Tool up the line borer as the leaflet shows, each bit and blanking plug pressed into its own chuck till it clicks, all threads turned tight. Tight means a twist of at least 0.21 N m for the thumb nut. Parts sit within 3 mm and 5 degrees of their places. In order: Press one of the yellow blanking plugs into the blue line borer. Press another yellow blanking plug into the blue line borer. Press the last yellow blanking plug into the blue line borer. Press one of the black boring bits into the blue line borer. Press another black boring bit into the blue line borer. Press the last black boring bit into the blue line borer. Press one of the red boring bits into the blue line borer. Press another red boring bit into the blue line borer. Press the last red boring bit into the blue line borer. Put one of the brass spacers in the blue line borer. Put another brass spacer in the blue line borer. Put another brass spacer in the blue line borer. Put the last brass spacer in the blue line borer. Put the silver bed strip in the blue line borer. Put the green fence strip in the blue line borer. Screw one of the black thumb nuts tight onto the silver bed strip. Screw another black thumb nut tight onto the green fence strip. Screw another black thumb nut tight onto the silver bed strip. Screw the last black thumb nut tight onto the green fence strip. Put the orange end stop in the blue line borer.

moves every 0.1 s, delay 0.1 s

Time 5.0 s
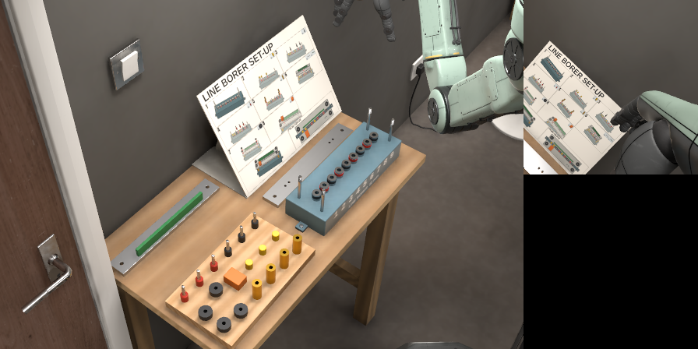C547 R558767617500600500412500547115t519487648i527625649m505626650r484626645e601765543

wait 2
Ri501500500m501500500r500488501
Ri502500500m502500500r500451492
Ri503500500m502500500r502430465
Rm502500500r503442438
Rr503474446
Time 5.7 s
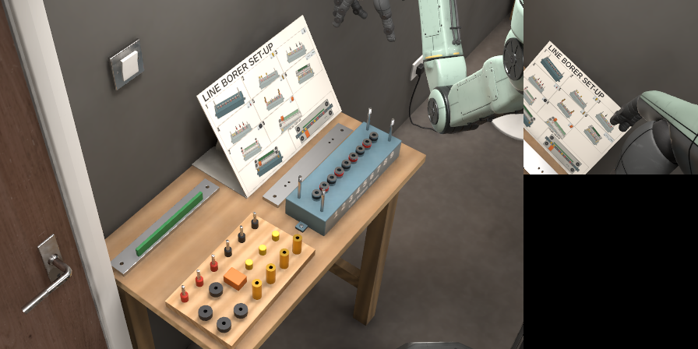C547 R558767617500600500412500547115t519487648i530625649m507626650r484561622e601765543

hold
hold
hold
B495500500
B484500500
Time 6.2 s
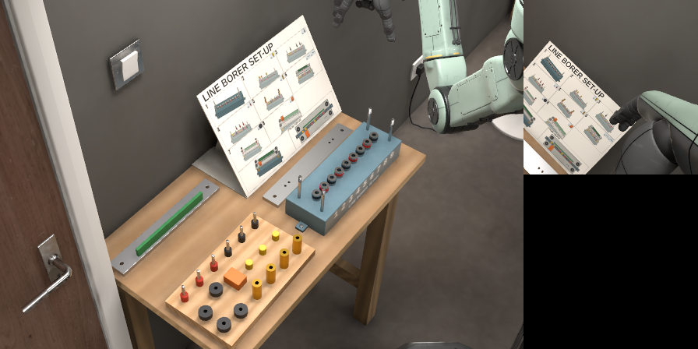C547 R558767617500600500412500547115t519487647i530625649m508626650r486548580e601765543

B473500500
B470500500
B476500500
hold
hold
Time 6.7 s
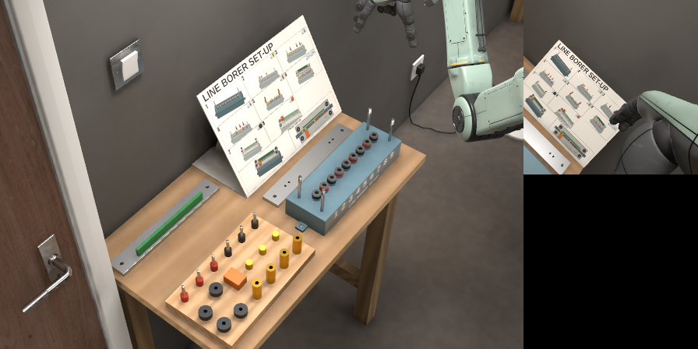C547 R571766610499600500412499547115t519487647i530625649m508626650r486548580e612765537

hold
hold
hold
hold
hold
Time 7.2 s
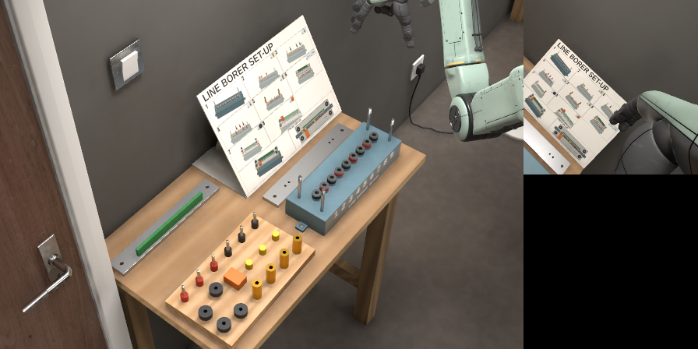C547 R570767611500600500412500547115t519487647i530625649m508626650r486548580e612765537

hold
hold
hold
hold
R501505499e500506500
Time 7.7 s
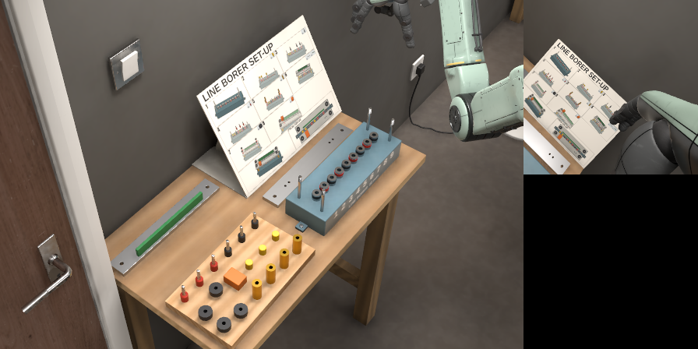C547 R569767611500600500412500547115t519487647i530625649m508626650r486548580e612765537

R500514500e500514500
R499522501e500520499
R499525501e500522498
R500524499e500522498
R501520499e500521499
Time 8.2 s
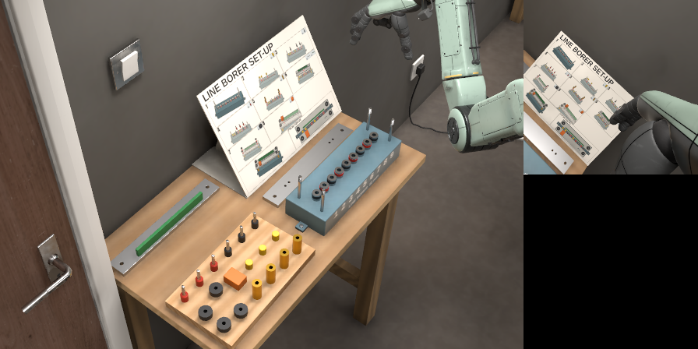C547 R569777611500600500412500547115t519487647i530625649m508626650r486548580e612773537

R500513500e500518503
R499505500
hold
hold
R501501499
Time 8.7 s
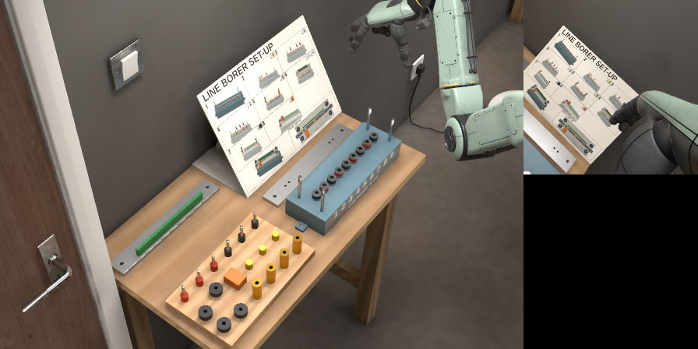C547 R569781611500600500412500547115t519487647i530625649m508626650r486548580e612780537

hold
R498501498t500502501i500496501m500498500
R492503490t500505501i500492501m500494500
R485505480500501500500t500508501i500490500m500491500
R477508469500502500500t500511501i500490500m500490500
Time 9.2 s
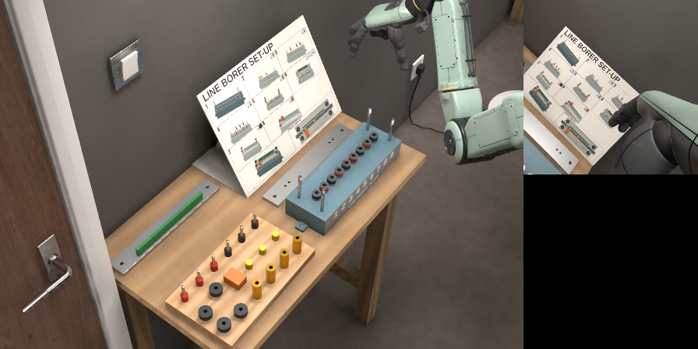C547 R567783608500600500412500547111t519490648i530618650m508621650r486548580e611781536

R471511460500502500500t500510501i500490500m500490500
R469512457500502500500i500490500m500490500
R468512457500502500500t500504498i500489500m500489500
R468512457500502500500t500503498i500490500m500489500
R469512457499502500500t500506499i500490500m500489500
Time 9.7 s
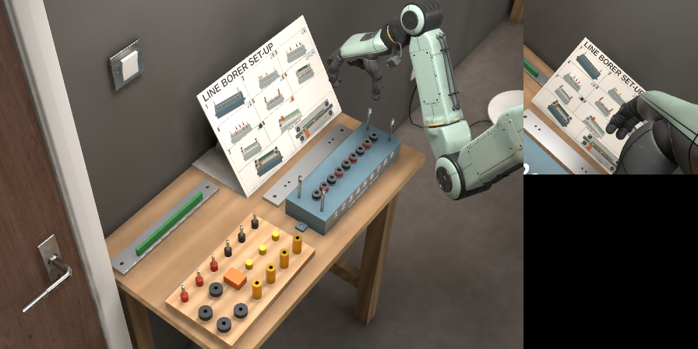C547 R551789585500600501414500551081t520503649i530601650m508604650r486548580e606789519

R469512457499502501500t500508500i500489500m500490500
R468512458500502501500t500510500i500489500m500490500
R468512457500502500500t500511500i500489500m500489500
R469512457499502500500t500511500i500489500m500489500
R469512457500502501500t500511500i500494500m500489500
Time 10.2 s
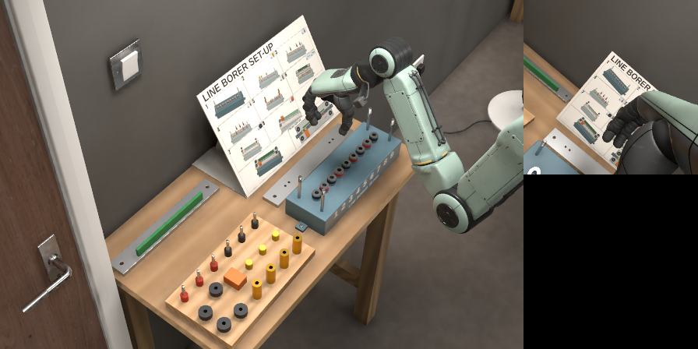C547 R534795561500600500416500555050t520516649i530584650m508587650r486548580e604795502

R469512458500502501500t500511500i500494500m500495500
R468512457499502500500t500511500m500495500
R468512457499502500500t500511500
R469512457500502501500t500504499i500497499m500495499r500501499
R470511459500502501500t501513496i499492497m500491497r500500497
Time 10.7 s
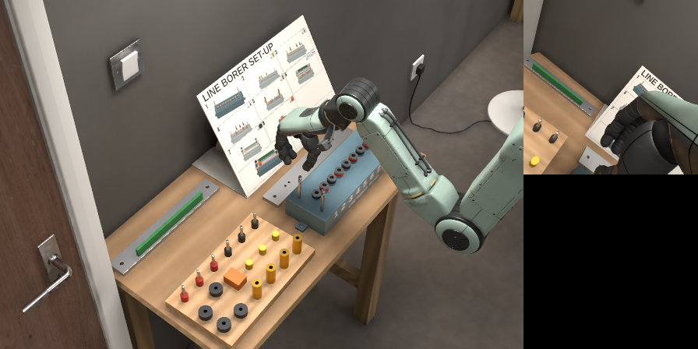C547 R517802537501600500419500559024t520533649i530576650m508577650r486548580e603797490

R474510465500502501500t500501500i500501500m501500500r501500500
R481511474t500503500i501500500m501500500r501500500
R490513486t500508498i500498499m500498499r500501497
R496513495499500500500t499499501i500502501m500502501r500500501
R499508500
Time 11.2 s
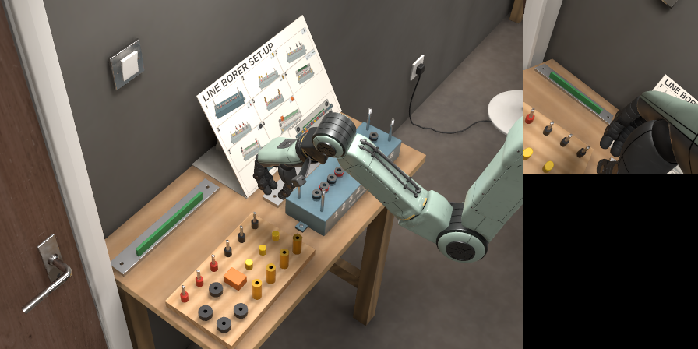C547 R506809522500600501421500561010t520542646i530572648m508572648r487549577e602797485

Rr500500502
R501500500
hold
hold
R500499500
R500493500
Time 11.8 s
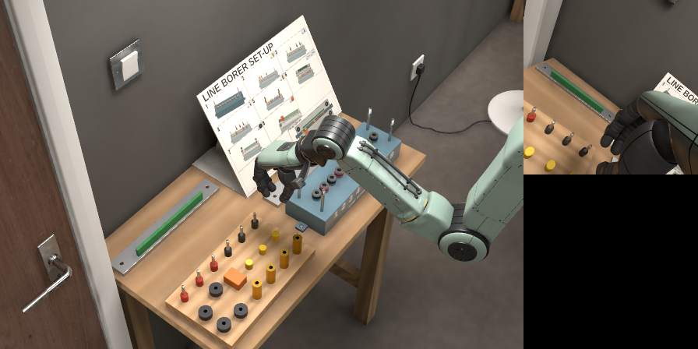C547 R506810522500600500421500561020t519537649i530576650m509576650r487549579e603797485

R500488500500501500500
R500490499500506500500
R500496499500511500500
R500508499500511500500
R501521499500509500500
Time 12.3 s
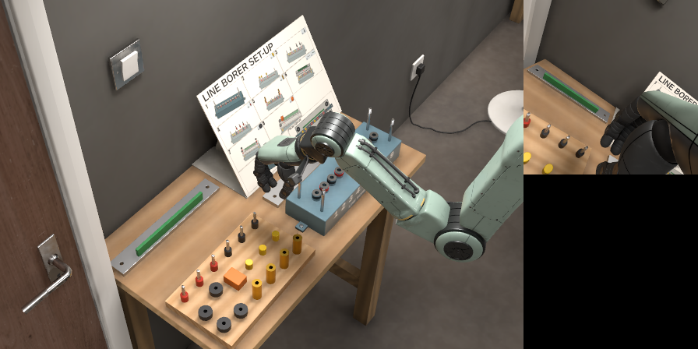C547 R506806522500600500426500568020t519537649i530576650m509576650r487549579e600797485

R501535499500506500500
R500545499
R500551500
R501551500
R501546500
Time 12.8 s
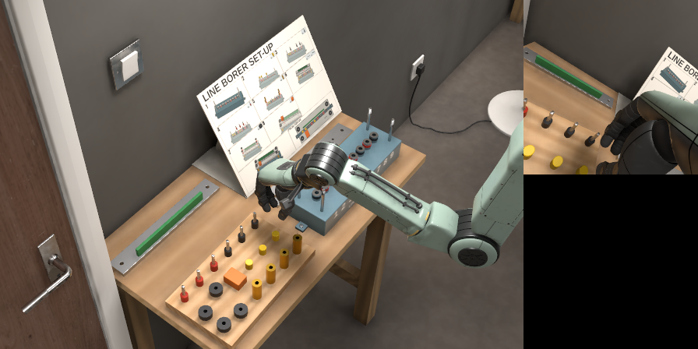C547 R506826522500600500433500574020t519537649i530576650m509576650r487549579e608798482

R501539500
R500528500
R500518500
R500508500
hold
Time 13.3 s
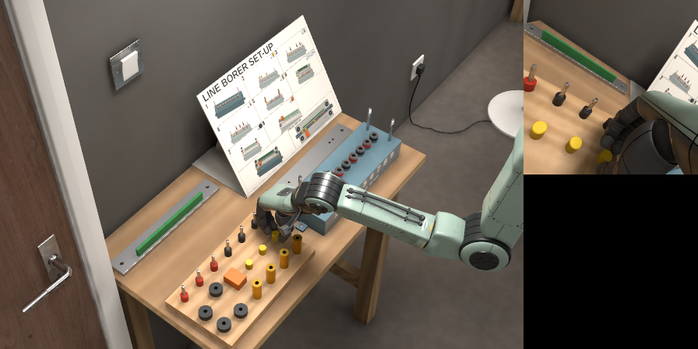C547 R507845522500600500433500574020t519537649i530576650m509576650r487549579e613799481

hold
hold
R500501501t501502500i500497500m500498500
R499501501501499500500t501506500i500494500m500495500
R499501500i500494500m500494500
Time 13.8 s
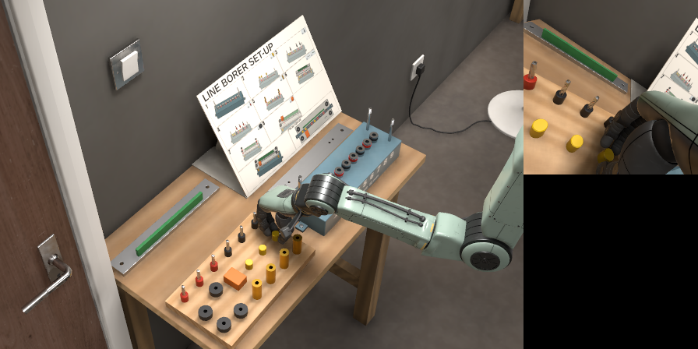C547 R507846522500600500433500574018t519538649i530574650m509575650r487549579e613799481

R500500500500500500500t500505500i500494500m500494500
Rt500499500i500499500m500494500
Rt500504499i500497499m499498499
Rt501511497i499495498m499497498r500500498
Rt501514496i499494498m499497497r500500496
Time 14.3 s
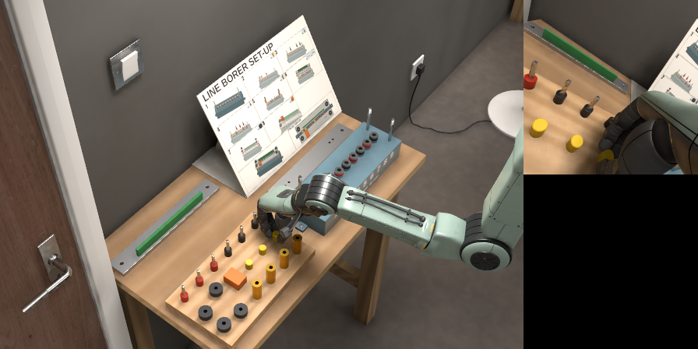C547 R507846522500600500433500574010t520540649i531569650m508569650r487549579e613799481

Rt501512496
Rt501512497i499493498m500495498r500500497
R500499500m500494498r500500497
R500497500t501512497r500500497
R500496500t501512496r500500497
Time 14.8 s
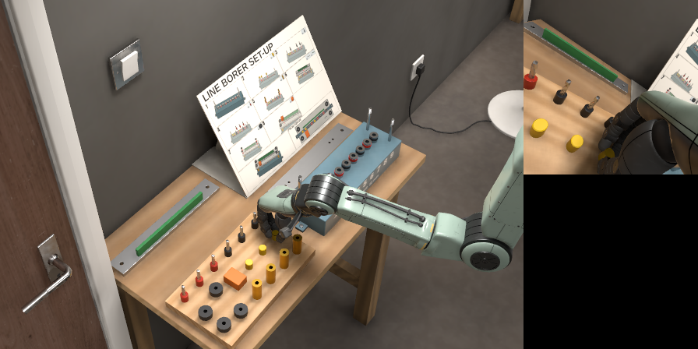C547 R507846522500600500433500574008t520542649i531569650m508570650r487549574e613799481

R500495500r500501497
R500494500t501513496m500493497r500501497
R500492500i498493497r500501497
R500485500i498492497
R501476501r499501498
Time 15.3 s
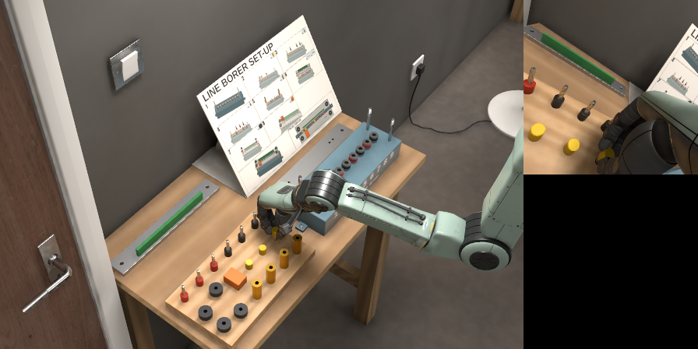C547 R507842522500600500433500574008t520542649i531569650m508570650r487550569e613799481

R504464503t501514496r499502499
R508456507t501515495
R514455514m499492497
R521459521
R529470527
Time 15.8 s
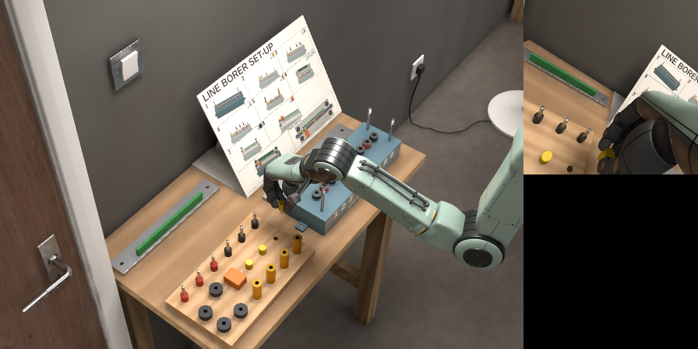C547 R511820527499600501433499574007t520543649i531569650m508569650r486552568e610799482

R534481532
R535494533
R533506531
R524520523
R514529514
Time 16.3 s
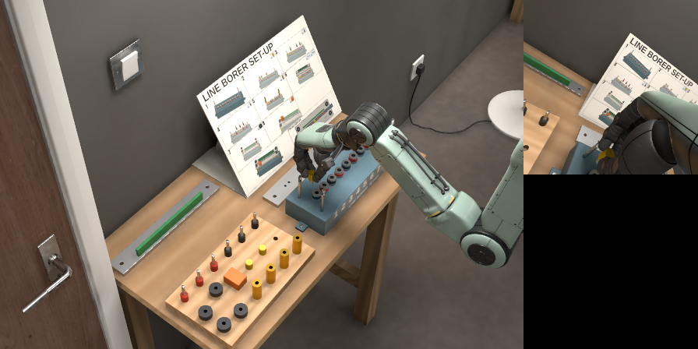C547 R529816543499600500432499574007t520543649i531569650m508569650r486552568e615799483

R507526506
R502518501
R500509500
hold
hold
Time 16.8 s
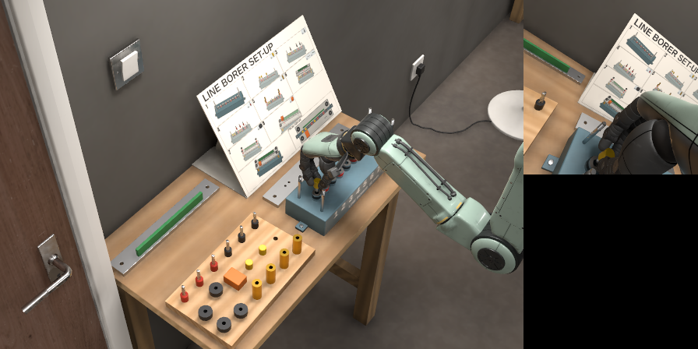C547 R531826546500600500432500574007t520543649i531569650m508569650r486552568e620800480

hold
R500500498502500501500
R501501497503500501500
R501503498
R500505499501500500500
R500506500
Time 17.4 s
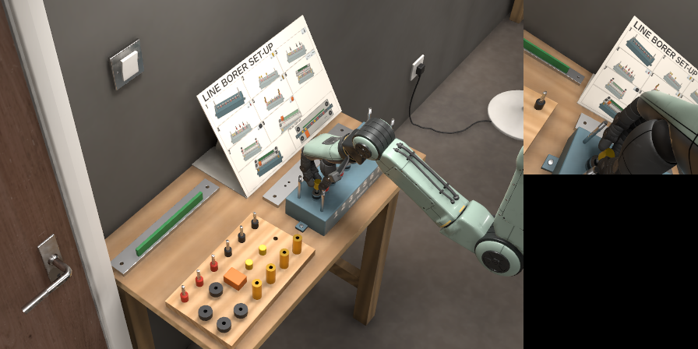C547 R531827545499600503433497574007t520543649i531569650m508569650r486552568e622800479

R500506500
hold
hold
hold
R500505500t502522492i498488495m500489494
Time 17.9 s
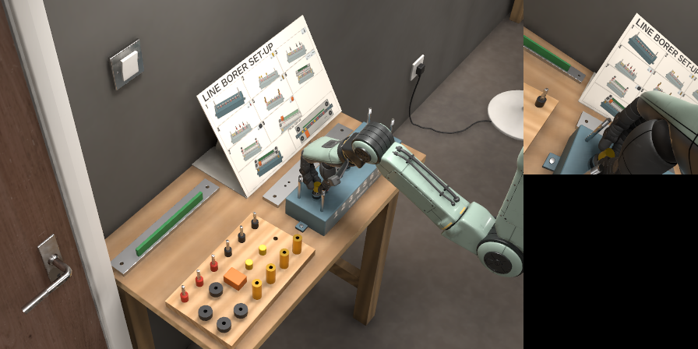C547 R531829545499600504433497574007t520543649i531569650m508569650r486552568e623800478

R500509500t502524491i497487495m500488494
R501510500t502525491m499488494
R500509500
R500509499
R501510500
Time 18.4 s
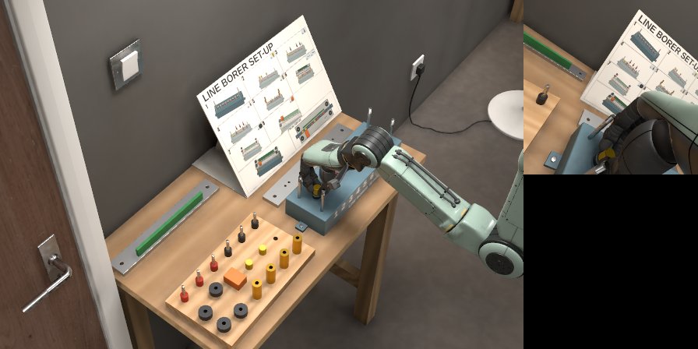C547 R531832545499600504433496574006t519543648i530568650m508569649r486552568e624800478

R501510500
R500509500
R501505500
R501501500
R500498500
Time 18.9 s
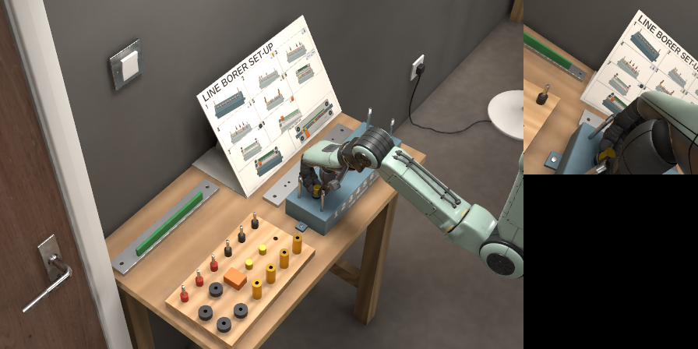C547 R531832545498600504433496574006t519543648i530568650m507569649r486552568e624800478

R500495500
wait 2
Rt502519493i499490496m500491495
R500497500t501506498i500497499m500497499
Rt500499500i500501500m500501500
Ri499501500
Ri499501500
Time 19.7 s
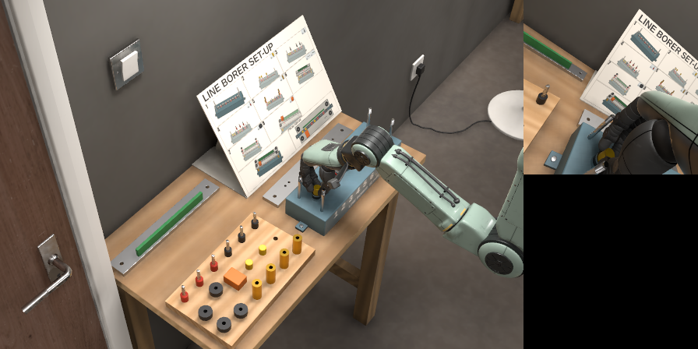C547 R531831545499600503433497574009t519542649i531569650m508570650r486552568e624800478

Rt500500499i499501500m500501500
Rt500498500i500503500m500503500
Rt500494499i500506499m500506499r500499503
Rt500495500r500499506
Rt500497500m500502500r500499506
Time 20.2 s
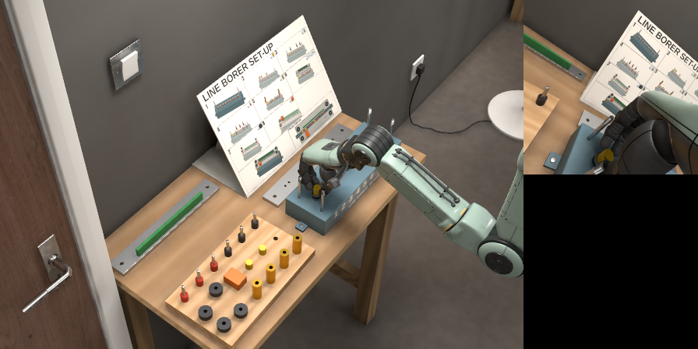C547 R531831545499600504433497574019t519537648i530575650m508576650r486551569e624800478

R501496500i501501500r500499506
R501486500r501498505
R500476499i500499501m501500500r501498505
R498467499
R494467495
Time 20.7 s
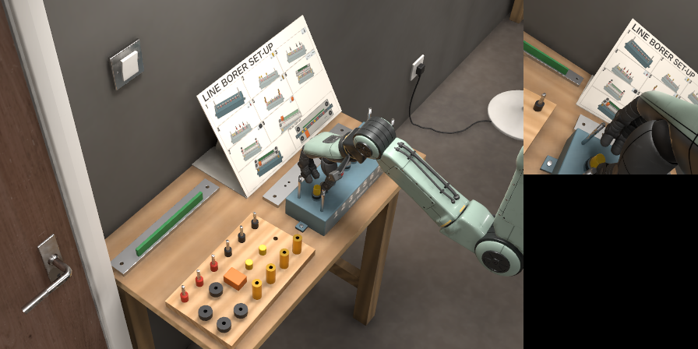C547 R531823545499600504433496574022t519535649i531577650m508577650r487548579e622800479

R486478485499499500500
R476490476499498499500
R468497469499497499500
R464500464499497499500
R464504463498497499500
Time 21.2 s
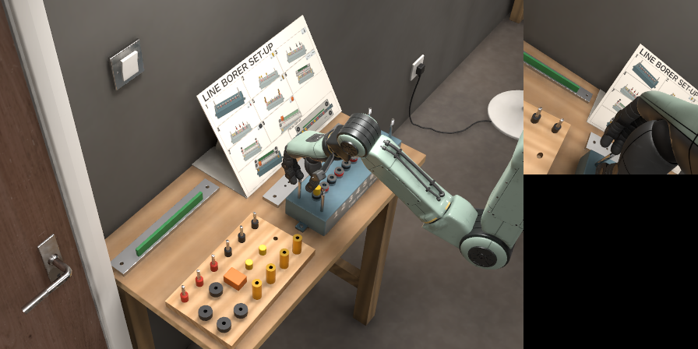C547 R520815533499600503430498572022t519535649i530576650m509577650r487548580e614799482

R464510464498497500500
R466519467498497500500
R472529471499497500500
R478539477
R485544485
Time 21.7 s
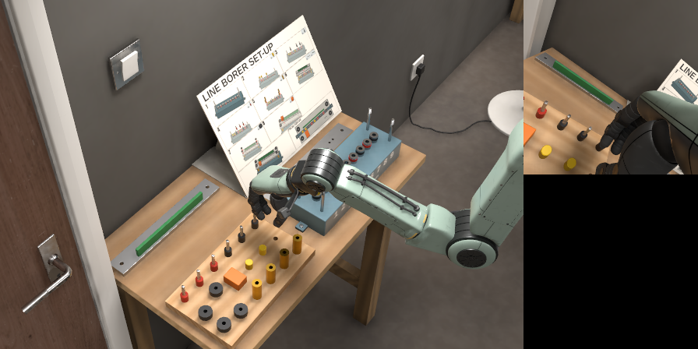C547 R502825514501600501427500568022t519535649i530576650m509577650r487548580e606798482

R493544492
R498538497
R500527500
R501516501
R501507501
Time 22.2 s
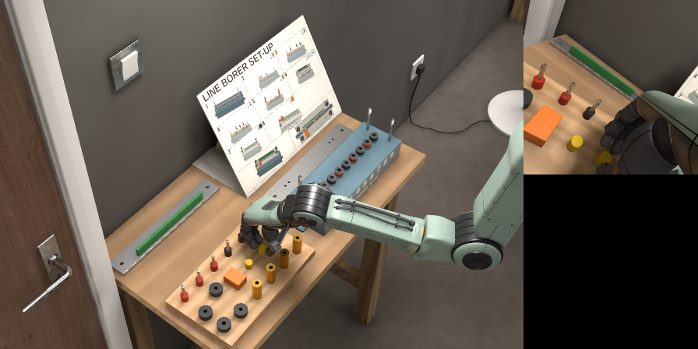C547 R499844511501600501427500568022t519535649i530576650m509577650r487548580e608798480

hold
hold
R501502500499500500500i500498500m500499500
R501503501t500504500i500494500m500495500
Ri500494500m500495500
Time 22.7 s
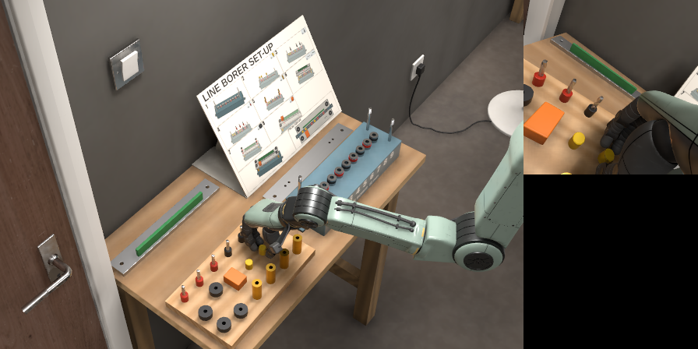C547 R499846511501600500427500568021t519536649i530575650m509576650r487548580e608799480

R500500500500500501500t500504500i500493500m500494500
Rt500504500i500493499m500494500
Rt500499500i500498499m500494500
Rt501501500i500497499m500499500
Rt501508498i499495498m499498498r500500499
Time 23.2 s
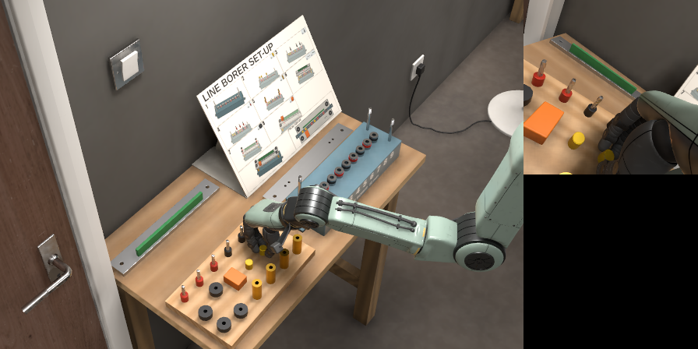C547 R499846511500600500427500568011t519538649i531568650m509568651r487548580e609799480

Rt502513496i499493498m499496497r500500496
hold
R501499500i498493498r500500496
R500497500r500500497
R500496500i498492497r500500497
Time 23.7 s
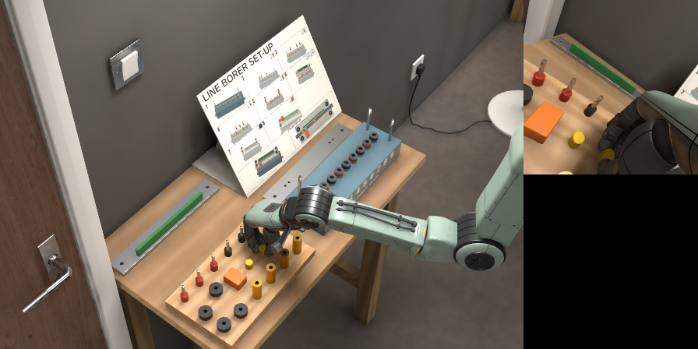C547 R499846511500600500427500568008t519541648i531568651m508568649r487548575e609799480

R500495500r500500497
R500493500t501510498r500501497
R500491500r500501497
R501484500
R502475502r500501498
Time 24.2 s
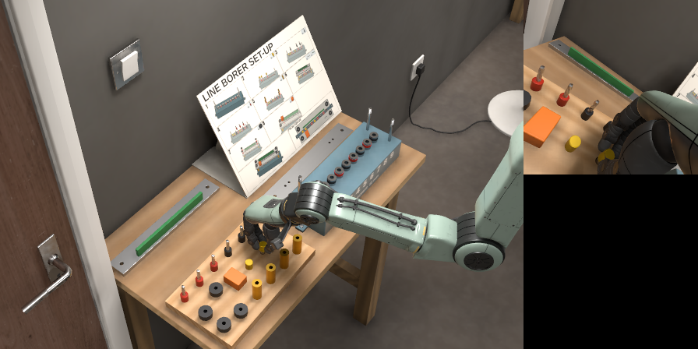C547 R499842511500600500427500568008t519541649i531568650m508568649r487549570e609799480

R505463506
R510455511t502512496i498492497m500495498r499501498
R519457520t502514496i498491497r499502499
R526465529t502515495i498490497m500494498
R532477535
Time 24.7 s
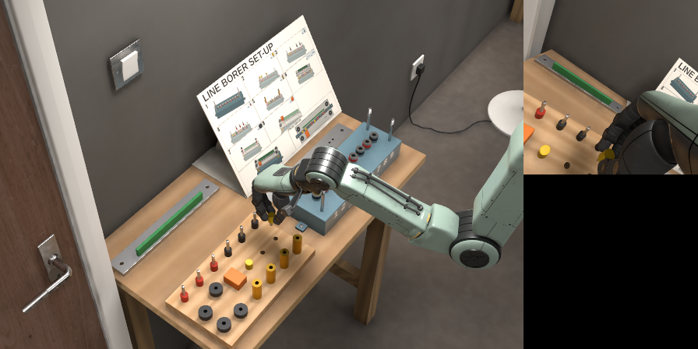C547 R505821518499600500427499568008t518541648i531568650m508568649r486552568e607798482

R536488539
R538496540t503514496
R537499540
R537501539
R535503538
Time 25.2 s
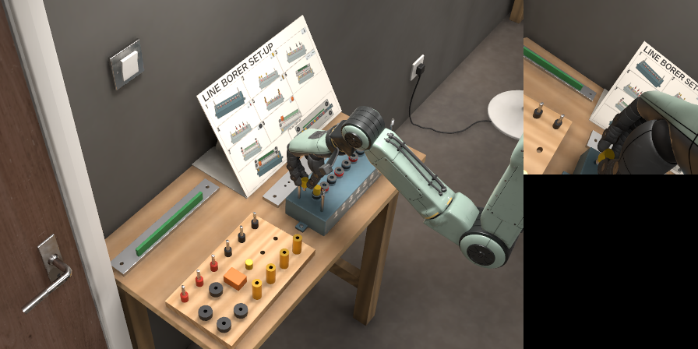C547 R525816540499600499426500568007t518541648i531567651m508568650r486552568e615799483

R528512530
R519522520
R510522510
R503517503
R500510500t503512497i498491497m500495498
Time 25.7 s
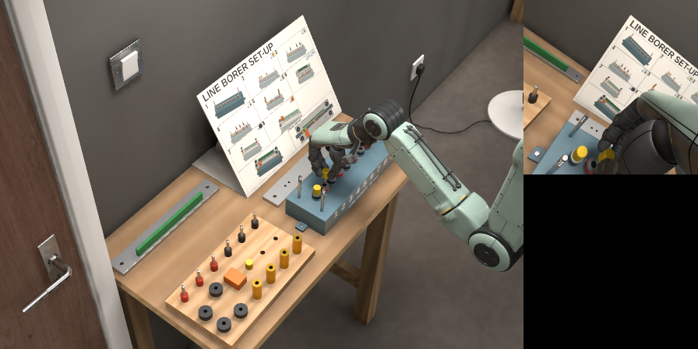C547 R536824552499600499426500568007t518541648i531567651m508568650r486552568e620800482

Rt503510497i498492497m500496498
hold
hold
hold
R499501500501500501500
R499504500
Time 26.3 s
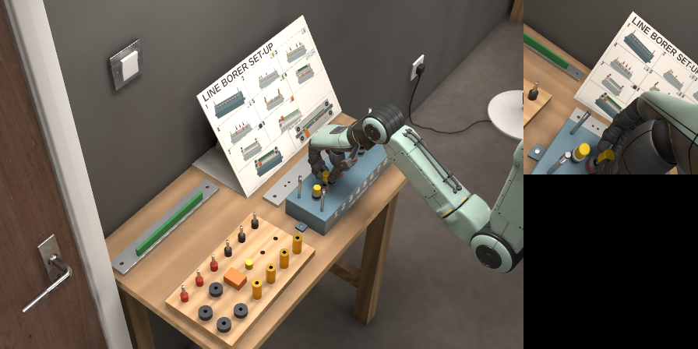C547 R536826552500600500427500568008t519540648i531567650m508568650r486552568e621800481

R500506500
R500506500
R500505499
R500503499
R500501500500500501500
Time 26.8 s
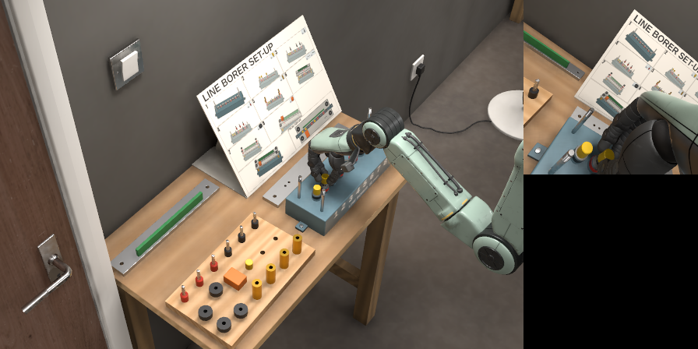C547 R536829552499600501427499568008t519540648i531567650m508568650r486552568e622800480

hold
hold
R500504500t504516495i497490496m499495497
R500508500t504518494i497489496m499494497
R501510500
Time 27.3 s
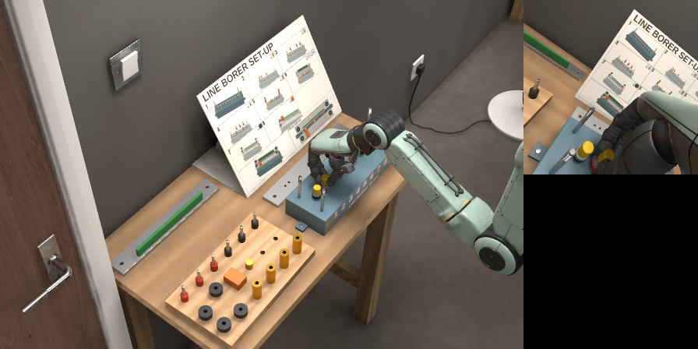C547 R536830552498600501427498568007t519541648i531567650m508567649r486552568e622800479

R500510500
R500509500t504518494i497488495m500493497
R500510500t505521493i497487495m500492497
Rt505523492i497486494m500491496
R500509500t504524491m499490495
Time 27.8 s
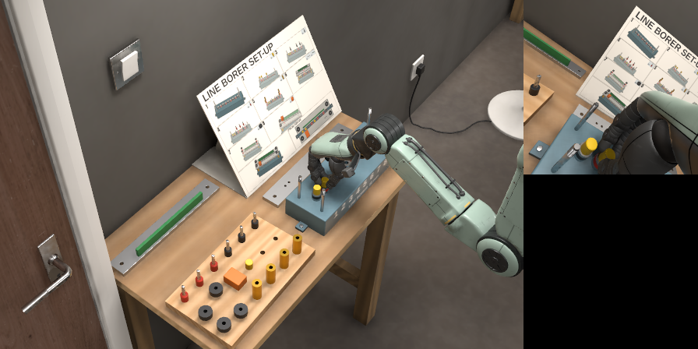C547 R536832552497600501427497568006t519541648i531567650m508567649r486552568e623800479

R500505500i497487495
R500500500
R500497500
R500495500
R500495500t503521493m500491496
Rt504523492i497485494m500490495
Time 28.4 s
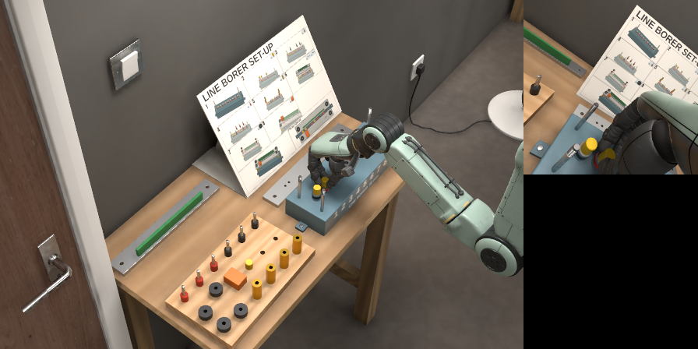C547 R536832552498600500427498568006t518542648i531567650m507567649r486552568e623800479

R500495500
hold
Rt502518494i497489496m500492496
R500496500t501506498i499496499m500497499
Rt500500499i500501500m500501500
R500497500t500499500
Ri500501500m500501500
Ri500501500m500501500
Rt500498500i500503500m500503500
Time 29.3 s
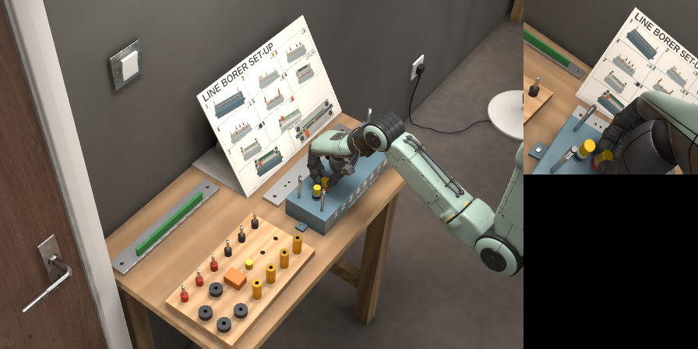C547 R536831552498600501427498568011t518539648i532569651m507568650r486552568e623800479

Rt501495499i499508499m500508499r500498503
Rt501494500m500508500r501497507
Rt501497500i499504499m501504500r501497508
Rt500501501i500501500m501501501r500499507
Rr500500505
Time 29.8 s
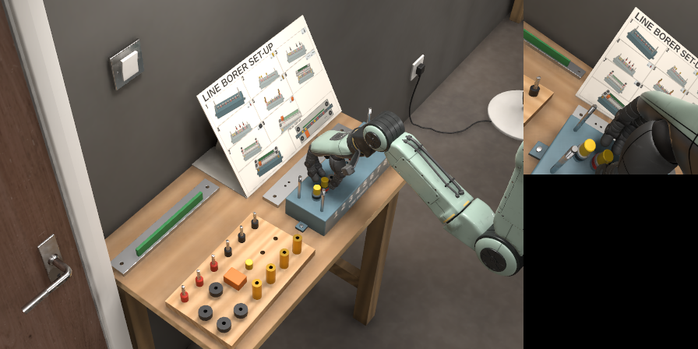C547 R536831552498600501427498568023t519534648i531576650m508576649r487549575e623800479

Rr500500503
hold
hold
R500490499r500500501
R499478498
R493467492
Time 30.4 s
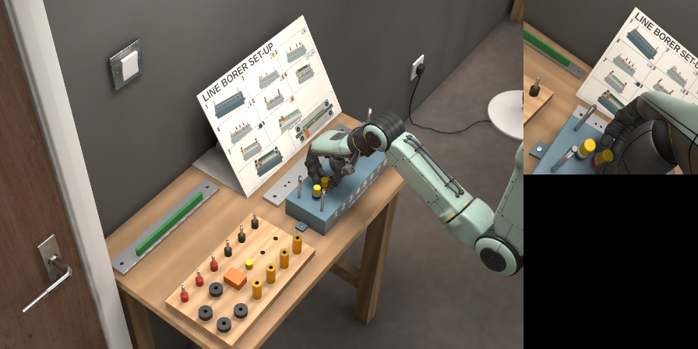C547 R536829552498600501427498568022t519536649i531577650m508576650r487549579e622800479

R486464484
R476474474
R468487465499500499500
R464495460
R464499460500499499500
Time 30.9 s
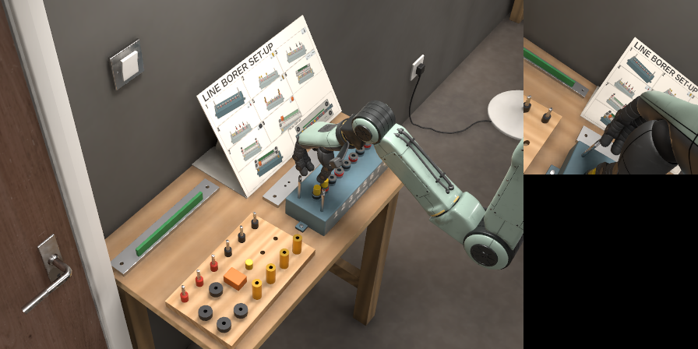C547 R526815541498600501427498568022t519536649i531577650m508576650r487549580e616799483

R465500461
R465500461499500500500
R465503461
R465507462499499500500
R467516464
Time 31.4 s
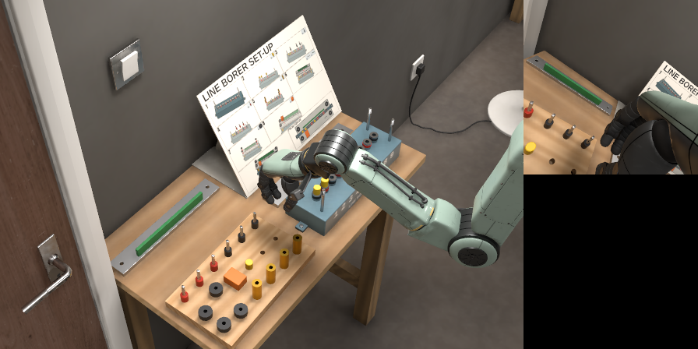C547 R507815518500600501427499568022t519536649i531577650m508576650r487549580e606798482

R471525467499500500500
R477535474
R484543482
R491545489
R496541496
